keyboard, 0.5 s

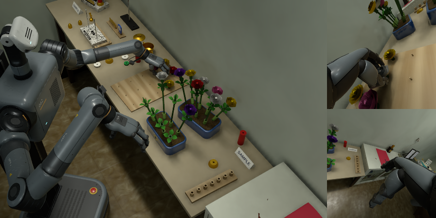R -109 1073 790, 0 100 0, 98 0 -19, 96, tips 17 -13 122, 29 106 123, 6 107 125, -18 107 121. L 0 1530 1577, 30 95 -10, -90 32 30, 37, tips 17 -22 123, 26 -74 125, 6 -75 124, -13 -40 63. Base. Camera 2333, 1 76 65, 100 -1 0

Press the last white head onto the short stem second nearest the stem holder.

L> r11 s1 x19 index 0 1 0 ring 0 -1 -4
